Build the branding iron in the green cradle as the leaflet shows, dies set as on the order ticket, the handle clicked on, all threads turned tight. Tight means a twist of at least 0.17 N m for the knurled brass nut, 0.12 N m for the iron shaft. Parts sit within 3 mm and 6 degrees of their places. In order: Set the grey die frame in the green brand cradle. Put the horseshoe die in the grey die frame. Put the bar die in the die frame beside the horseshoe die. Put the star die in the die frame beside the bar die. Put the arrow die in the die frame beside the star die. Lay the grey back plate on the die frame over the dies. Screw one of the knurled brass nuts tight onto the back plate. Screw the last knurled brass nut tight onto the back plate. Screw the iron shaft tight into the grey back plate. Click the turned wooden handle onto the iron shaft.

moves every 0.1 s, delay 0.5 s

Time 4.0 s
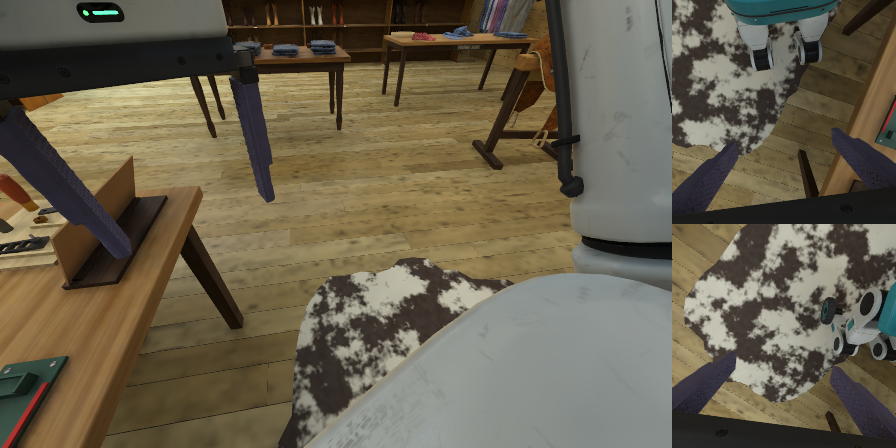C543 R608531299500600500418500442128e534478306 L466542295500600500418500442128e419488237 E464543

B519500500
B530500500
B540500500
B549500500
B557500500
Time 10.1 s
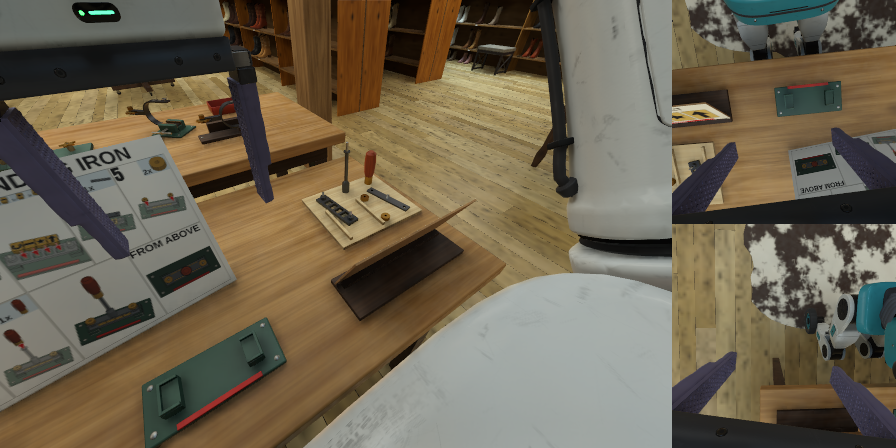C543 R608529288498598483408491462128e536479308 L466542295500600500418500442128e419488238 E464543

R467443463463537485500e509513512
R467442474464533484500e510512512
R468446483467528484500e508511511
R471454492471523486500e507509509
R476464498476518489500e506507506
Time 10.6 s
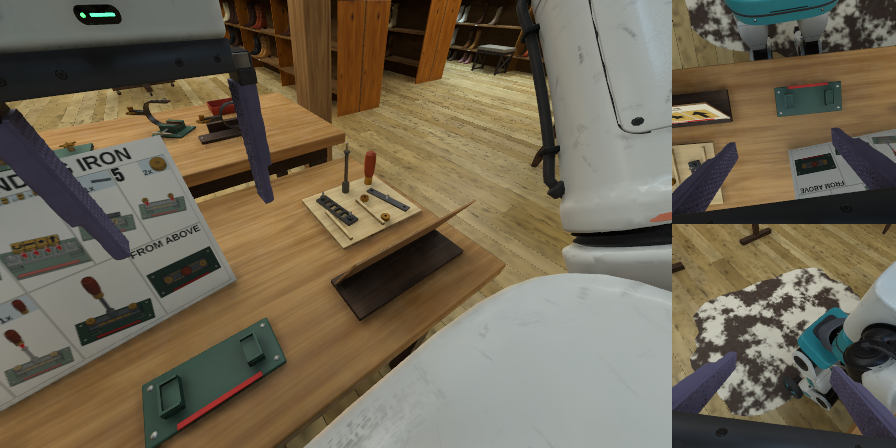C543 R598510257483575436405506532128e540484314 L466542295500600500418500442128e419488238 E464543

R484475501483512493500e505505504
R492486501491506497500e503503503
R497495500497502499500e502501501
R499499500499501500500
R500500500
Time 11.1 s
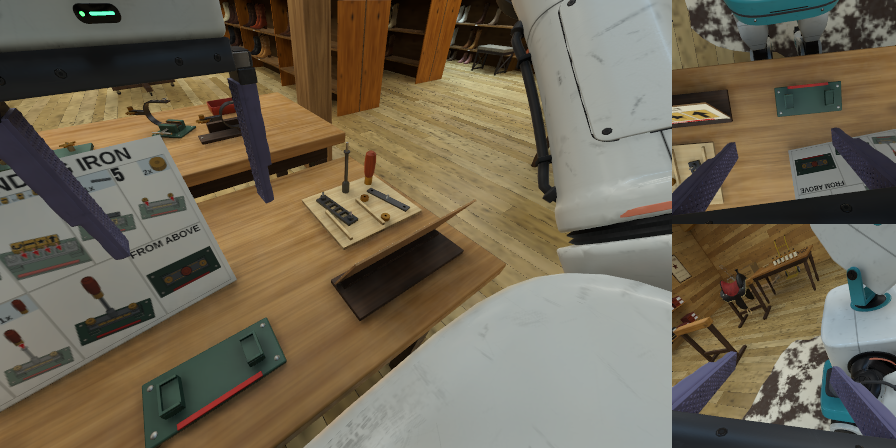C543 R581483247458539418441557557128e544490319 L466542295500600500418500442128e419488238 E464543

hold
R500501500
R499503502499503500500
R498506505498506500500e515511509
R496509508497511500500e526519514
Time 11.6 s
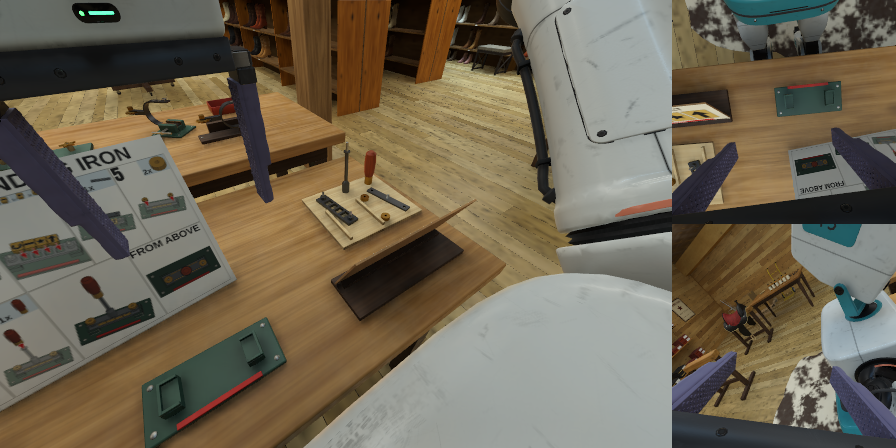C543 R578477247453531417449567554128e545491321 L466542295500600500418500442128e419488238 E464543

R491510510496517498500e536526515
R484510511495522495500e547533514
R478508513494525491500e552538511
R471504518492525488500e552538505
R464501524491524485500e548536499
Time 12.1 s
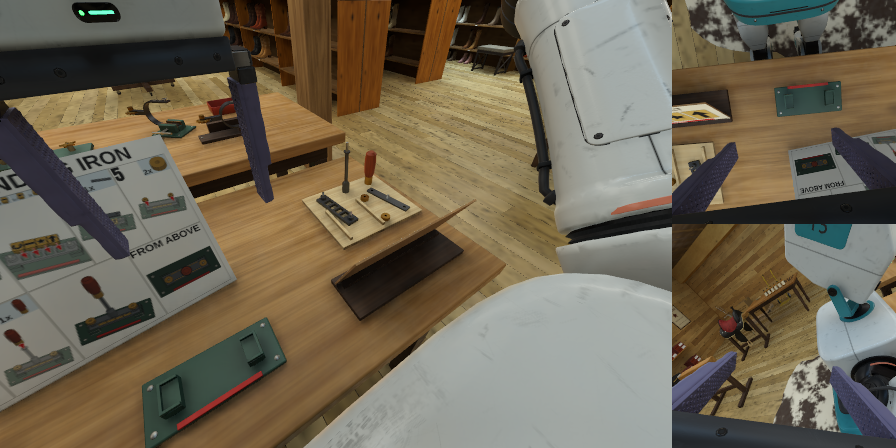C543 R577479249447529420452568556128e548494322 L466542295500600500418500442128e419488238 E464543

R459499532490521484500e545534494
R458498539489518484500e542532490
R460501544489514486500e533526489
R462505546491511489500e524520490
R464509547493510490500e519515491
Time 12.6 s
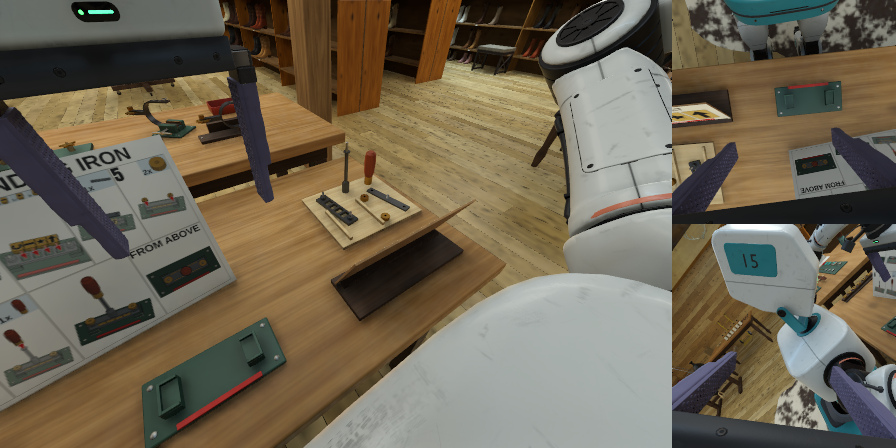C543 R568483255424530442484578561128e572511328 L466541295500600500418500442128e419488238 E464543

R467512547494508491500e515511492
R469517547495507492500e508510496
R469521547496506492500e500509501
R470525545497506491500e501507500
R472529543498505491500e499505501
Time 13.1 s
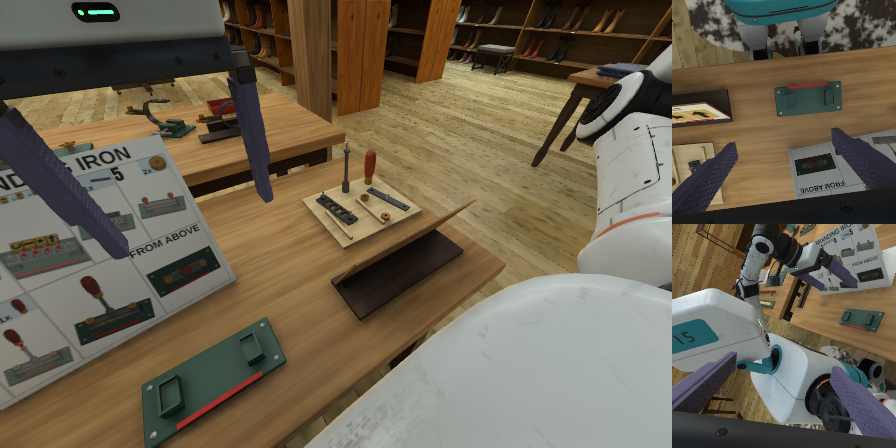C543 R544484279420545460527586542128e592526324 L466541295500600500418500442128e419488238 E464543

R473533541499504491500e496505503
R474536540501503490500e494503504
R475539538502502489500e492502505
R477541536503502489500e493500504
R479544535505501488500e490501506
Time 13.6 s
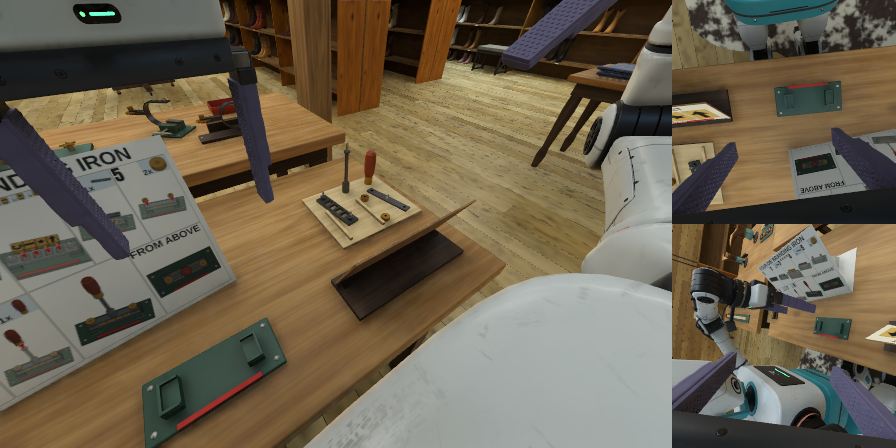C543 R528496304425555464546583531128e596531322 L466542295500600500418500442128e419488238 E464543

R482545533506500486500e487497507
R484548532507499485500e490494505
R487549532509499484500e489492505
R492550533511498482500e486489506
R496549535513496480500e484486506
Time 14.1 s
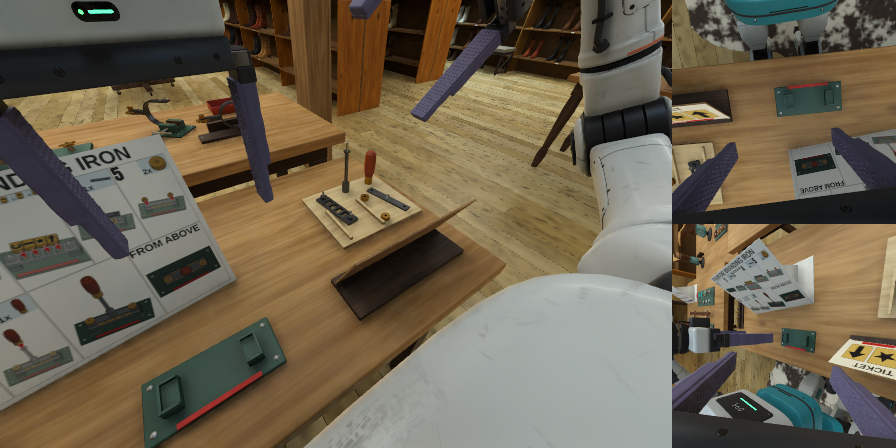C543 R515517325436570468563571530128e592533324 L466541295500600500418500442128e419488238 E464543

R503545536514495479500e484483505
R508539536515495479500e485484504
R510528531514496481500e486485503
R510517525511496485500e490487501
R508509517507497491500e494491500
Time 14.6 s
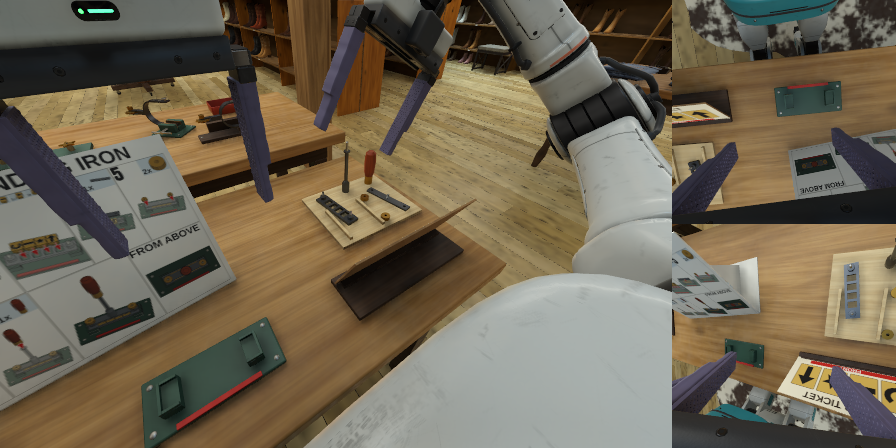C543 R508544343463590478580543541128e585530328 L466541295500600500418500442128e419488238 E464543

R505504510504499495500e497495500
R502501504503500498500
hold
R500500500
R500500500500500500500
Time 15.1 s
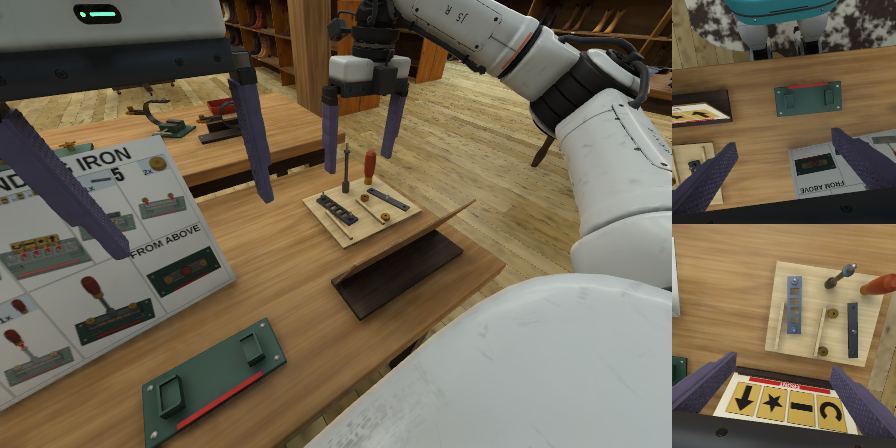C543 R513560358495600496584506554128e578522330 L466542295500600500418500442128e419488238 E464543

R498500502500500500460 L497499501
R492502508500499500460e492494501 L487495502
R486507517500498500460e484492503 L474491505
R480518525500497500460e477498506 L458490509
R476531529500496500460 L445492512
R475541530500495500464 L439495514
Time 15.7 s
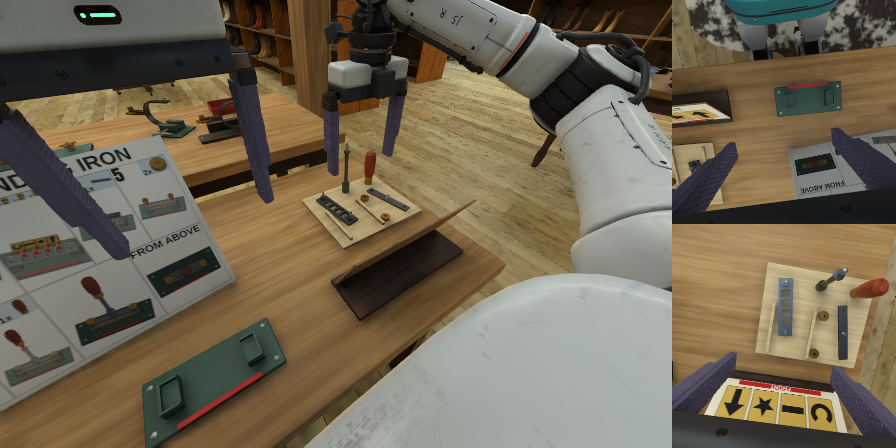C543 R514561361500600500584500555128e577521330 L466542295500600500418500442128e419488238 E464543

R477545527500494500500 L438498514
R481547523501494500500 L438500513
R485544518501495501500 L438503513e492509500
R491534512501497501500 L440506513e496509503
R496522506 L446508512e498510506
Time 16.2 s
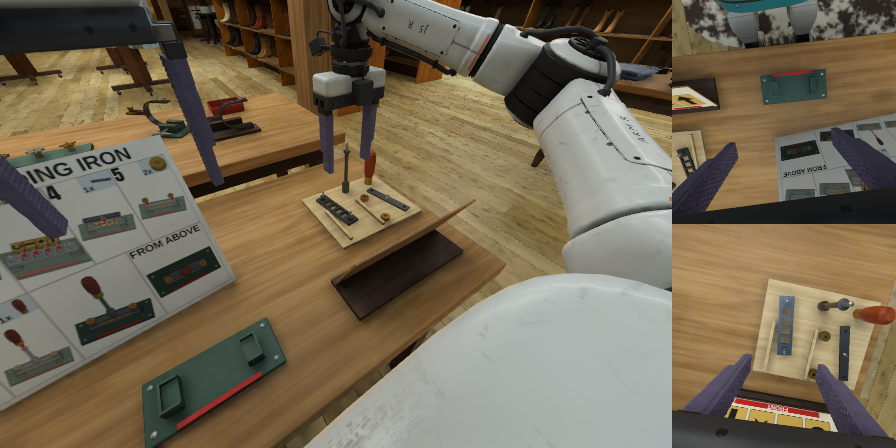C543 R507567369500600500582500558088e567520332 L452538298500600500418500442128e413490235 E464543

R498511502 L460510509
L475508506
L489505503
hold
hold
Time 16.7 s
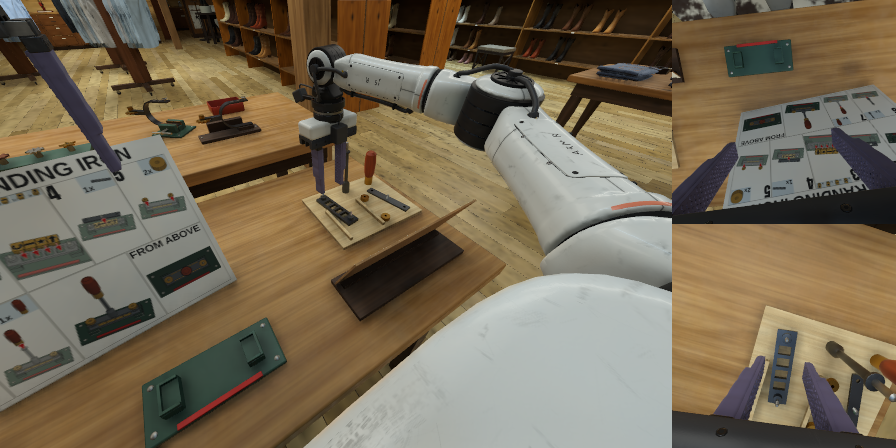C543 R497591382500600499576500565052e555529335 L415538306501600500418501442128e408496236 E464543

hold
hold
R500507500
R500514500
R501521500
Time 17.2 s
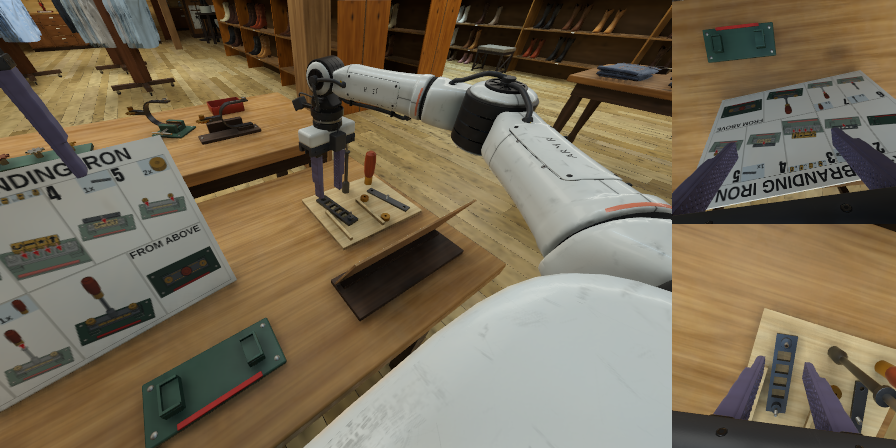C543 R496594382500600500576500566052e555530335 L403542308500600500418500442128e407499238 E464543

R501522500
R500518500
R499513499500500500474
R499507499
R500503500
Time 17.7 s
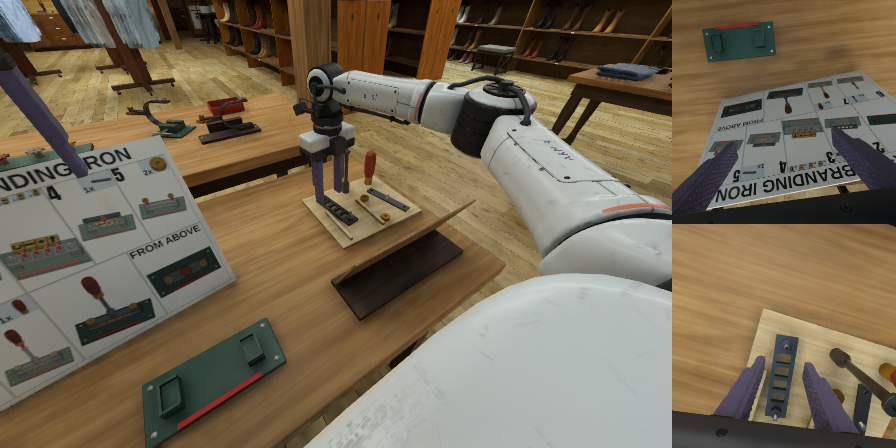C543 R496597382500600500576500566052e555531335 L403542308500600500418500442128e407499238 E464543

hold
hold
hold
hold
hold
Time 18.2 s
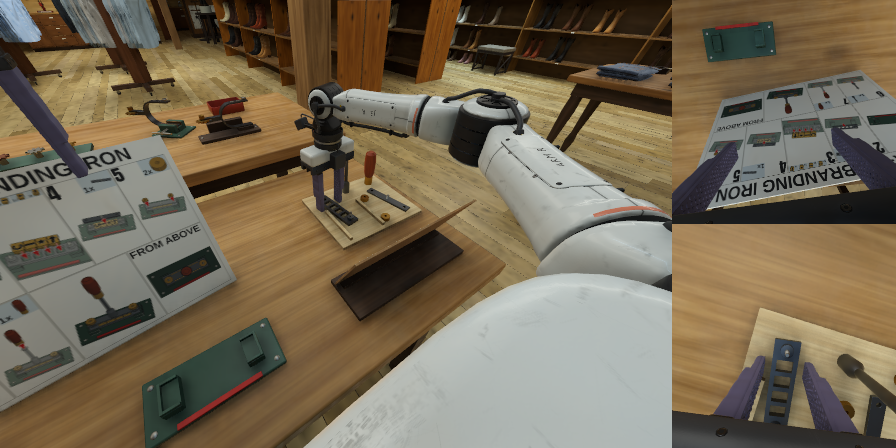C543 R496605382500600500576500565052e555535336 L403542308500600500418500442128e407499238 E464543

R500490499500499500490
R498479495
R490473479500496500500
R482474462500491500500
R478479451500484500500
R477484446499479500500
R476489444499477499500e494490499
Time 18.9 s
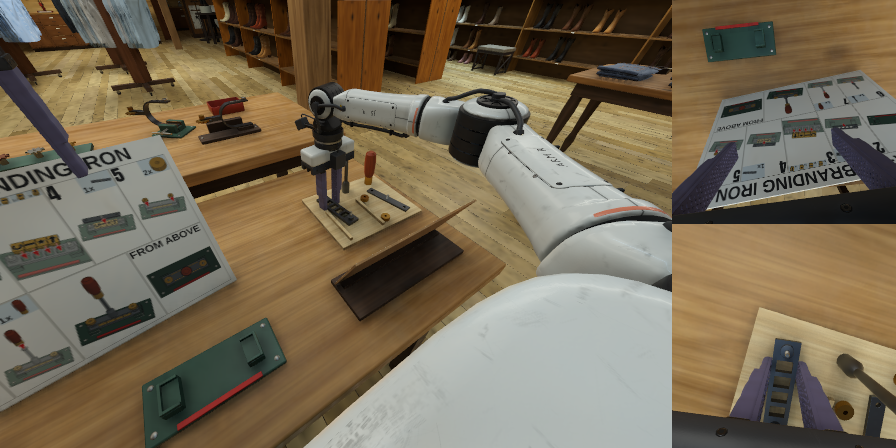C543 R496604382500600500575500566033e555535335 L403542308500600500418500442128e407499238 E464543

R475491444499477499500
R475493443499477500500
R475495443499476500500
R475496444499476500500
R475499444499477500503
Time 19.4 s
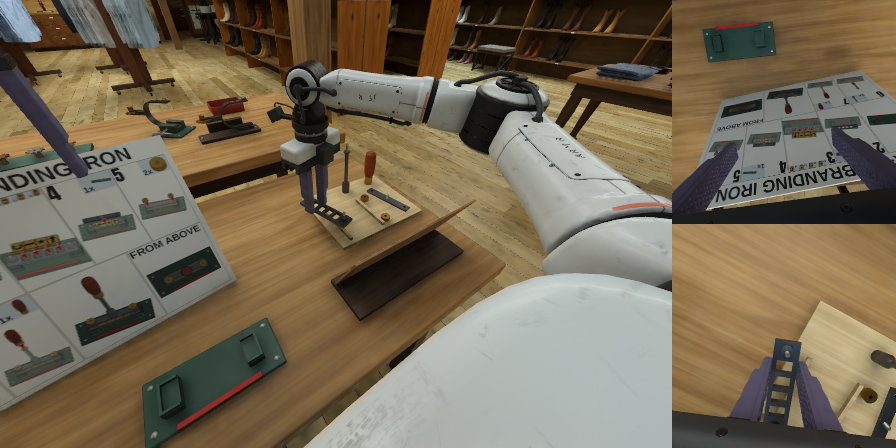C543 R487593362500600501559500581033e558530335 L403542308500600500418500442128e407499238 E464543

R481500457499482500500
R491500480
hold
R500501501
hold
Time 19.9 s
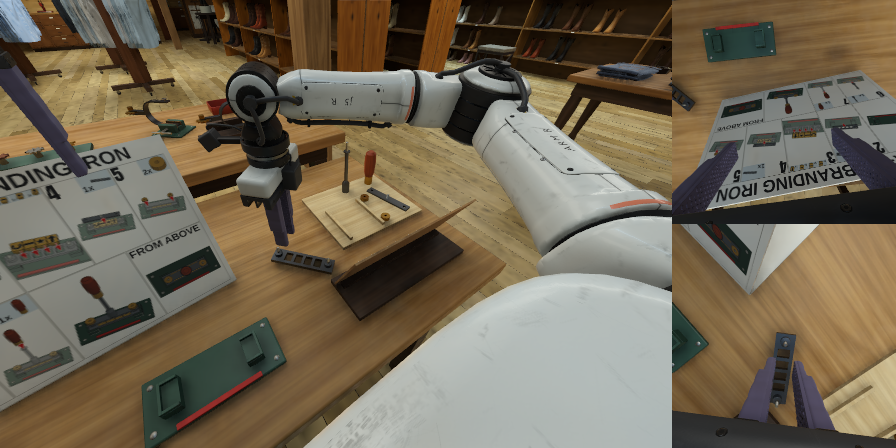C543 R475589335500600501523499597023e548526335 L403541308500600500418500442128e407499238 E464543

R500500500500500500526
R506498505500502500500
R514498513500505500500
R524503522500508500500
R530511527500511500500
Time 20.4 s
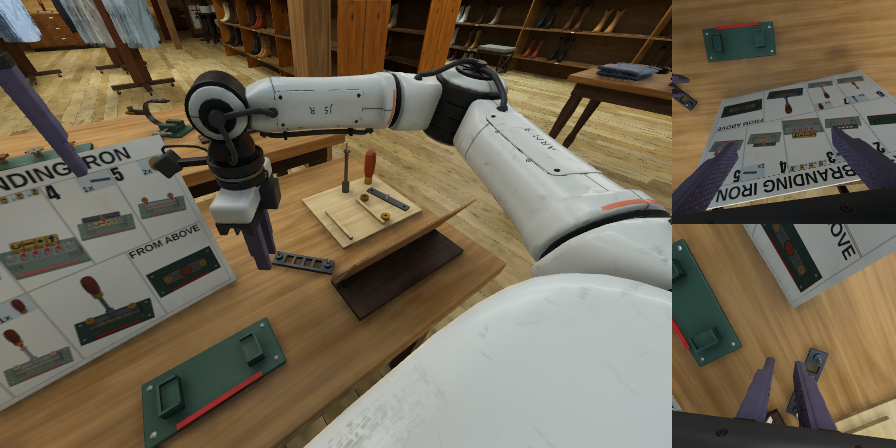C543 R468589320500600500502500600026e542526334 L403541308500600500418500442128e407499238 E464543

R526516523500511500500
R517516515500508500500
R508511507
R503505503
hold
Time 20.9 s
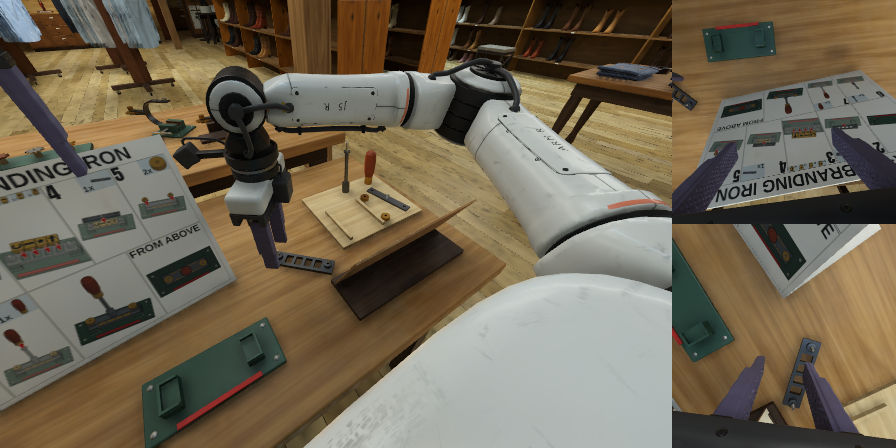C543 R474589326500600500509500600052e548526335 L403541308500600500418500442128e407499238 E464543

hold
R500507500
R500515500
R500522499500501500500
R500524500
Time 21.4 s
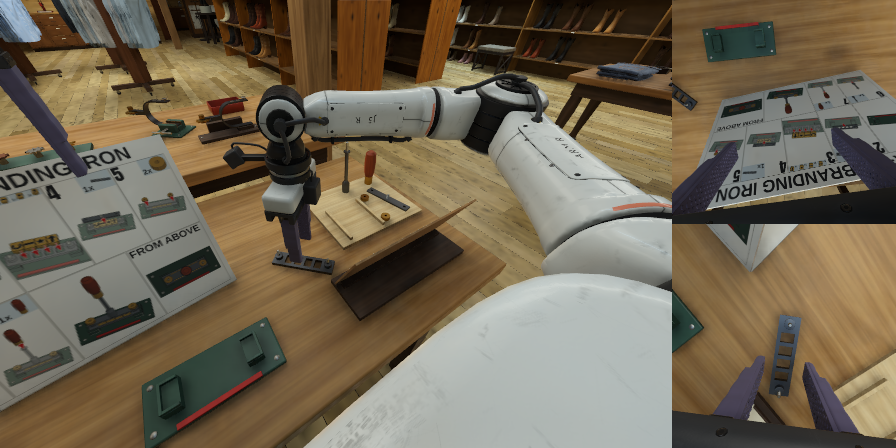C543 R482595333500600500521500598052e558530335 L403541308500600500418500442128e407499238 E464543

R500520500
R500513500500500500474
R500507500
hold
R500501500
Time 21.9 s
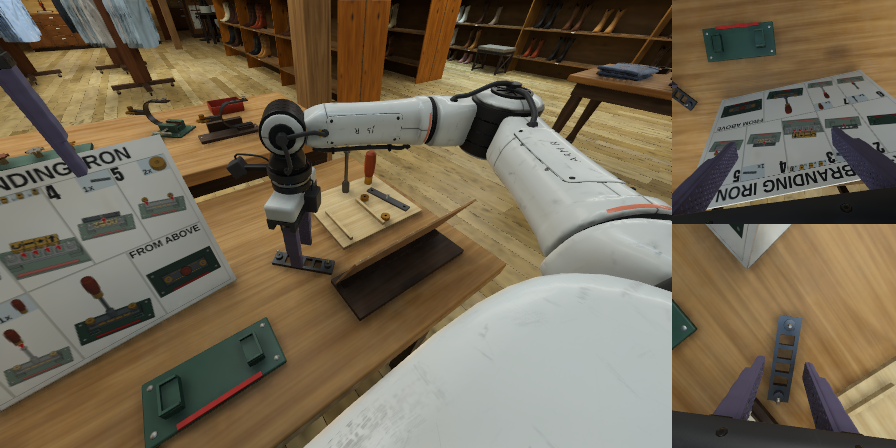C543 R483601333500600500521500598052e557533335 L403541308500600500418500442128e407499238 E464543

hold
hold
hold
hold
R500490500500500500490
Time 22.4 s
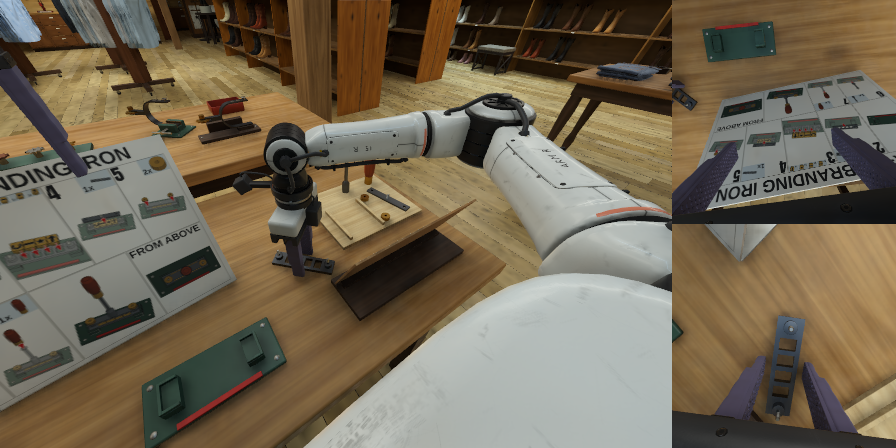C543 R483608333500600500522500598040e557536336 L403541308500600500418500442128e407499238 E464543

R498480496500499500500
R490475482500493501500
R481476465500487500500e479486500
R476481455501482500500e469487499
R474486450500478500500e463490497
R473491448499477500500e460494495
R473493448499477500500e457495492
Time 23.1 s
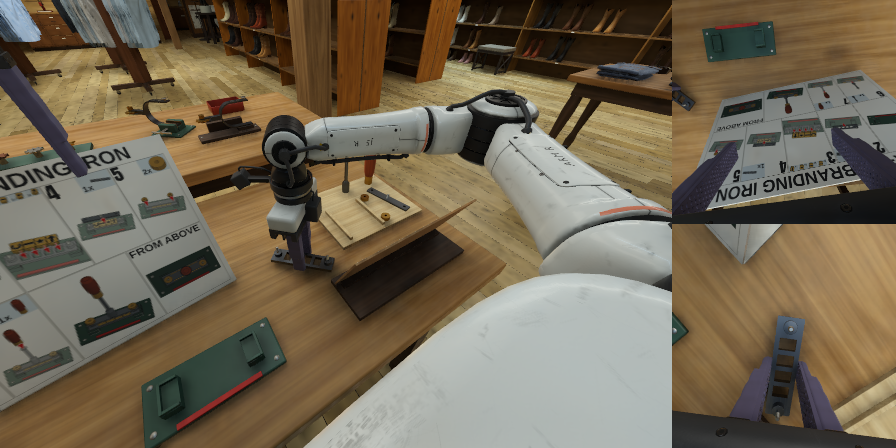C543 R482604332500600500521500598033e557534335 L403542308500600500418500442128e407499238 E464543

R473496448500476500500e455497489
R473499448500477500500e453498485
R475503452499480500500e458501484
R478506459499483500500e464504484
R485508471499489501500e476503488
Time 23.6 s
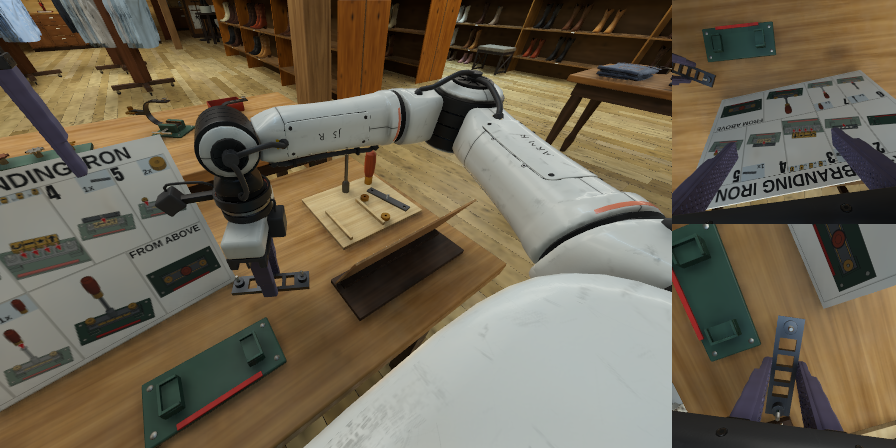C543 R470595309500600500487500599033e540528334 L403542308500600500418500442128e407499238 E464543

R491509483500496501500e485504492
R497506494e493503496
R499502498
hold
hold
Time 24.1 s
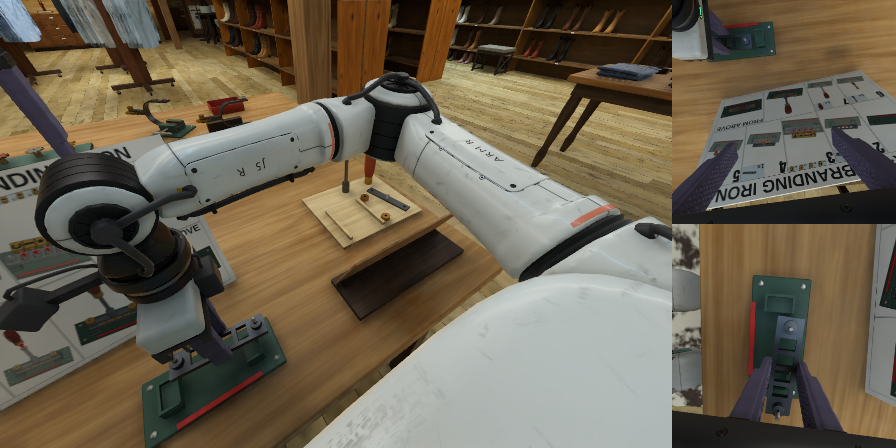C543 R456595283501600500449500586033e516528326 L403542308500600500418500442128e407499238 E464543

R500504501
R500508502499500500500
R500509502
R500507501
R500504500
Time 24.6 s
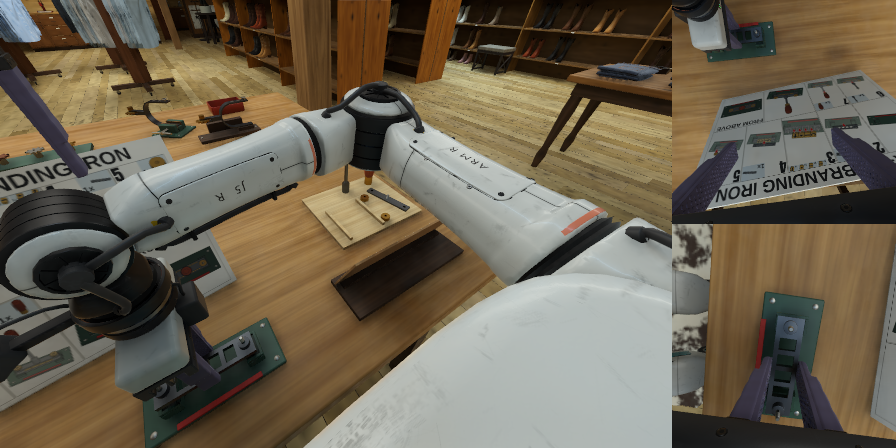C543 R453598278500600500446500584033e512529324 L403542308500600500418500442128e407499238 E464543

hold
R500500500
hold
R500501500500500500512
hold
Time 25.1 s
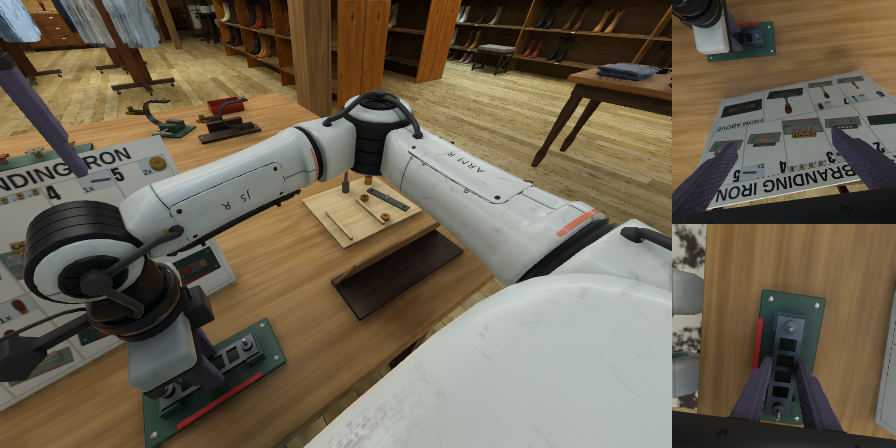C543 R453602279500600499446501584033e513532325 L403542308500600500418500442128e407499238 E464543

hold
hold
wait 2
E508499
E530498
E563496
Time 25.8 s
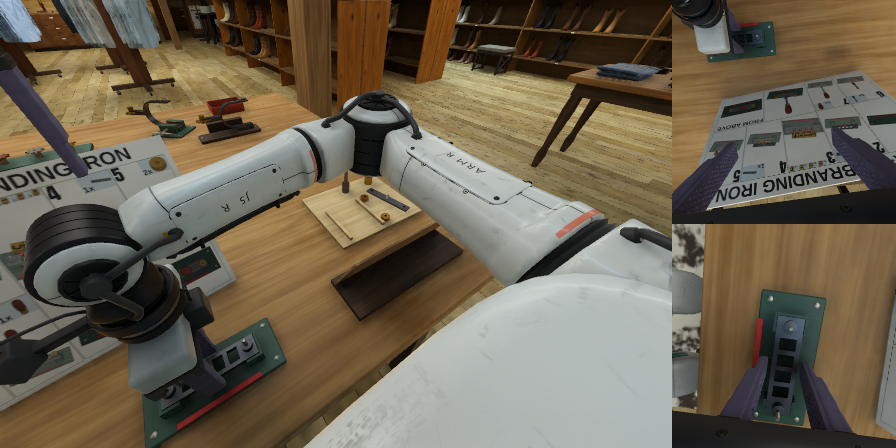C543 R453603279500600500446500584045e512532325 L403542308500600500418500442128e407499238 E464543

E596493
E621491
E634490
E631490
E613492
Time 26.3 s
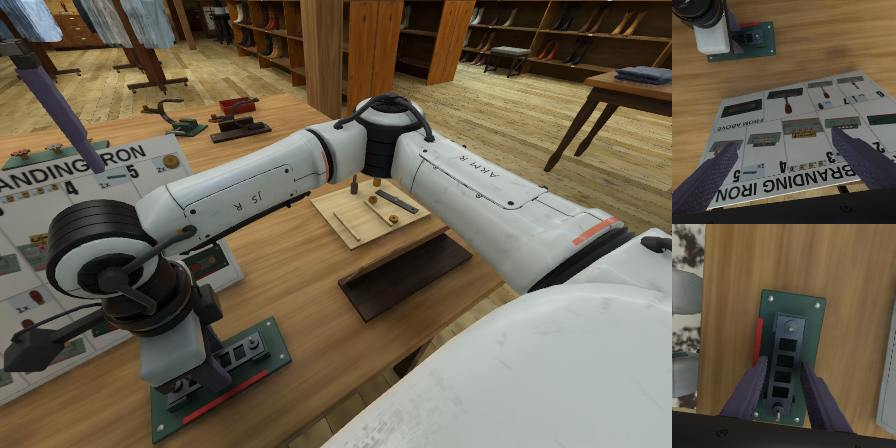C543 R455603280500600500449500586045e516532324 L406542312500600500416500445128e407499241 E467543

E582494
hold
hold
hold
hold
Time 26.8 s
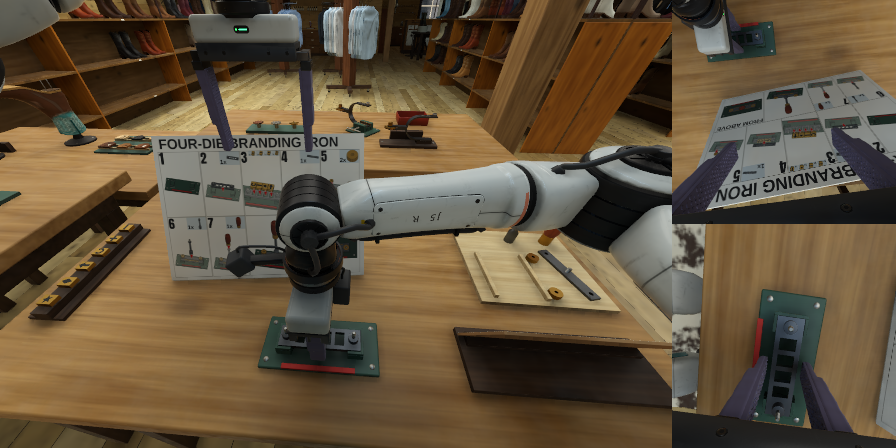C540 R498604296500600500515500599045e573533292 L480543352500600500400500510128e437501296 E505540

hold
hold
hold
R500490500 L489495502500500500460
R503480500 L476491506500500500460
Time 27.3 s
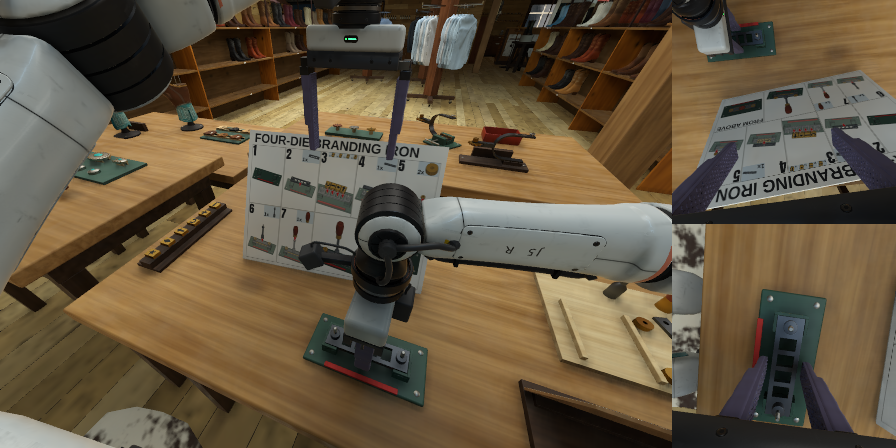C539 R514604295500600500536500593045e586533274 L507543353500600500405500531128e453501308 E518539

R518474502 L458494510500500500460
R535473505 L445501513500501500460
R547477507 L439509514500501500460e450505501
R552482507 L438514514500500500462e451507498
R556486506 L438518514
R557489507 L438521515
R557492507500500499500 L440525514500501501500
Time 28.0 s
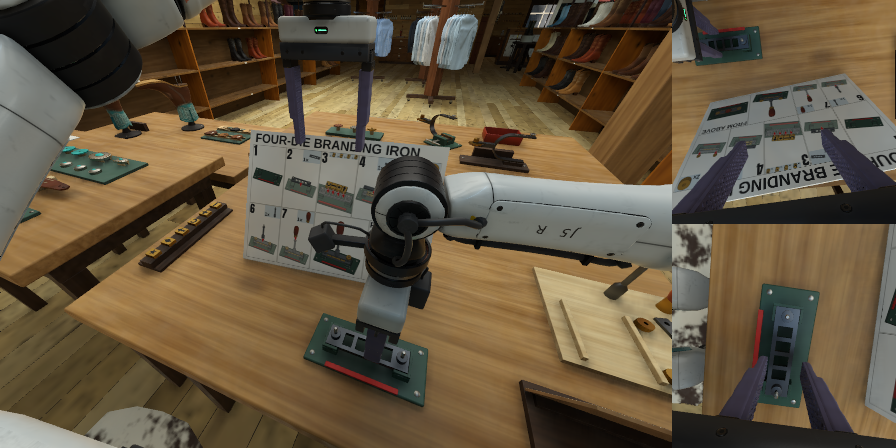C539 R519596295500600500536500593045e589530273 L494541356500600500405500531090e446500308 E518539

R556495508 L441527514e466515493
R554499507 L442528514e470515493
R549502506 L443530513e472517493
R537505505 L444534513e476517494
R524507503 L446536513500501500500
